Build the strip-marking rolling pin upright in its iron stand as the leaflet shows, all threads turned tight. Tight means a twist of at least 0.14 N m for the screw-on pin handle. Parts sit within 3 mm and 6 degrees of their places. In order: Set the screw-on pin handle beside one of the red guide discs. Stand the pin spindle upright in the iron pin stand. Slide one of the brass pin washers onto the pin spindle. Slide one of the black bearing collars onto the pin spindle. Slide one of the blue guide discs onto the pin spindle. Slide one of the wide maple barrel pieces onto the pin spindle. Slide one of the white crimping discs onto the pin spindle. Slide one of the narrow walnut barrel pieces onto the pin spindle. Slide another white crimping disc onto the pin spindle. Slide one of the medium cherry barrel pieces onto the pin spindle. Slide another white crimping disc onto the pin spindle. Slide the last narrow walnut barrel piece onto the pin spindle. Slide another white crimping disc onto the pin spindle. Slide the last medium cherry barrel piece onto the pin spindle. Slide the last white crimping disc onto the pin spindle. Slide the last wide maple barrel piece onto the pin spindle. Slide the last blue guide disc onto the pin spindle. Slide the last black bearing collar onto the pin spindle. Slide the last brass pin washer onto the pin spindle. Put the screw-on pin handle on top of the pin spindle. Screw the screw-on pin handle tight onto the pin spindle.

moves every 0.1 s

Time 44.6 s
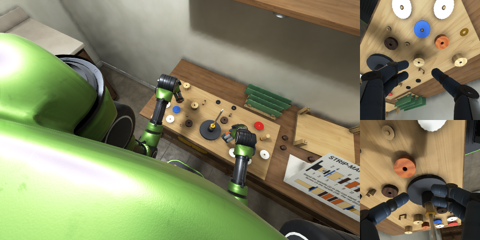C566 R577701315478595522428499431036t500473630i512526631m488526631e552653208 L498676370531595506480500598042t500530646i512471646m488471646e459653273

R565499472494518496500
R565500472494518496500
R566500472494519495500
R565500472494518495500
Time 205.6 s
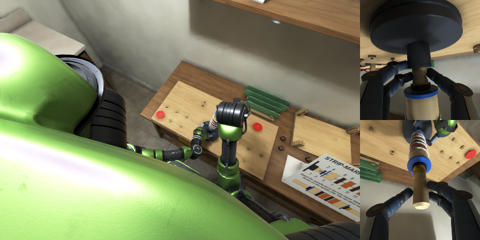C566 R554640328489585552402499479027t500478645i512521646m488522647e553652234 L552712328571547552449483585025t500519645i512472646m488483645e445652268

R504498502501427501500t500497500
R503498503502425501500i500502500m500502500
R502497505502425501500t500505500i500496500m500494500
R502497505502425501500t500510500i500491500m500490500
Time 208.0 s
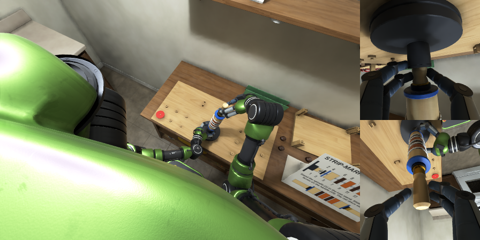C566 R554640329455585528445498417030t500476645i512523647m488523647e558652237 L552712329571547552449483584025t500519645i512472646m488483645e444652269

R502497504502433501500i500495500m500495500
R502497503502452501500t500499500i500501500m500495500
R500497500502482501500t500501500i500498499m500499500
R499498497501520500500t500504499i500494498m500498499
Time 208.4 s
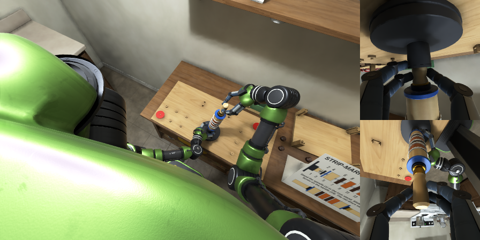C566 R554640329446584499499499400024t500478646i512520647m488519647e564648248 L552712328571547552449483585025t500519645i512472646m488483645e444652268

R498499494500550500500t500507498i500493498m500496498
R498499492500567500500m500495498
R497499493501573499500t500507498i500494499m500494498
R497499494501574499500t500508498m500493498
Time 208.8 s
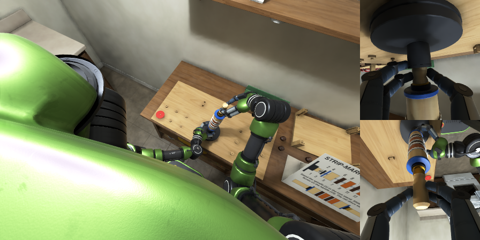C566 R554640328455584530443498418021t500480645i512518646m488519646e558652236 L552712328571547552449483584025t500519645i512472646m488483645e444652268

R496498495501575499500t500508497i500493498
R496498496501576498500
R495498497502571498500t500506498i500495498m500495498
R495498498502549498500t500502500i500499500m500499500
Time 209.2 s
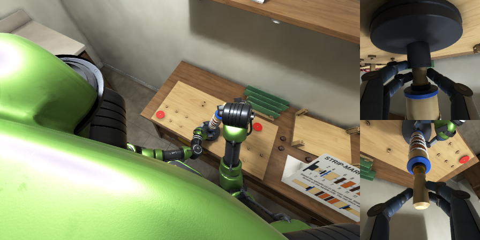C566 R554640328492585553401499487021t500480645i512518646m488519646e552652235 L552712329571547552449483584025t500519645i512472646m488483645e444652269

R497498499501525499500t500499500i500501500m500501500
Rt500498500i500502500m500503500
Rt500497500i500504500m500504500
Rt500496500i500505500m500505500
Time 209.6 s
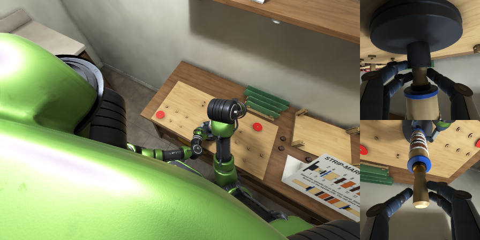C566 R554640328505584554400500509026t500478645i512520647m488521647e550651238 L552712328571547552449483585025t500519645i512472646m488483645e444652268

Rt500496500i500505500
hold
hold
R500499499500485500500
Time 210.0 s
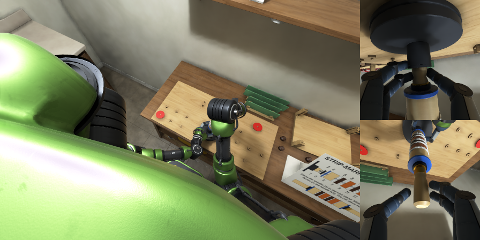C566 R554640328505584554400500509034t500474645i512525647m488525647e550651238 L552712328571547552449483585025t500519645i512472646m488483645e444652268

R503500498500463500500
R505500499500442500500
R505499500501431501500
R504498502502427501500
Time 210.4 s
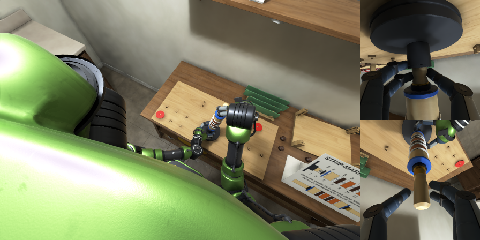C566 R554640328477585547409499458034t500474645i512525647m488525647e554652232 L552712328571547552449483585025t500519645i512472646m488483645e444652269

R503497503502426501500t500501500i500499500m500499500
R503497504502425501500t500509500i500491500m500490500
R502497505502425501500t500502500i500498500m500498500
R502497504502438501500t500505499i500495499m500495499
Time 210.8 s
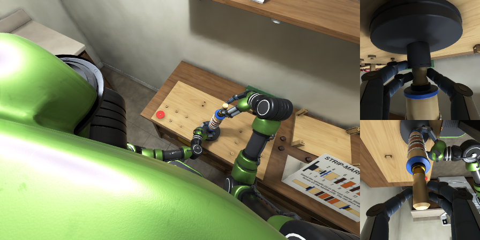C566 R554640328449585515469498405025t500479646i512521647m488520647e561650241 L552712328571547552449483585025t500519645i512472646m488483645e444652268

R501496502502459501500t500505500i500495500m500494500
R500497498502494501500t500505500m500495500
R499499495501531500500t500500499i500499500m500499500
R498500493500557500500t500503498i500498498m500498498
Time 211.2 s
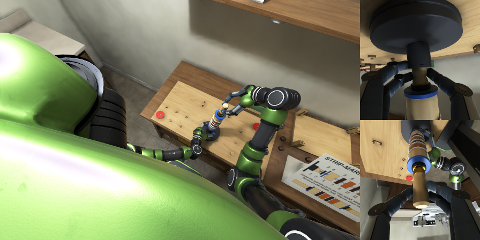C566 R554640328446584501497500400022t500480646i512519647m488519648e563649245 L551712328571547552449483585025t500519645i512472646m488483645e444652268

R497499492500570500500t500507497i500496498m500495497
R497498494501573499500t500509497i500495498m500493497
R497498495501574499500i500496499
R496498496501575498500
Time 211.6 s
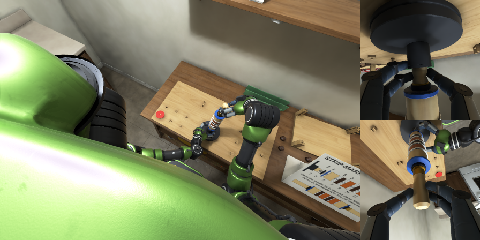C566 R554640328465584540423498436021t500481645i512518646m488519646e556652232 L552712329571547552449483584025t500519645i512472646m488483645e444652269

R495498497502576498500t500507498
R495497497502566498500t500504499i500498499m500496499
Rt500501500i500499500m500499500
R498497499501508500500t500499500i500501500m500502500
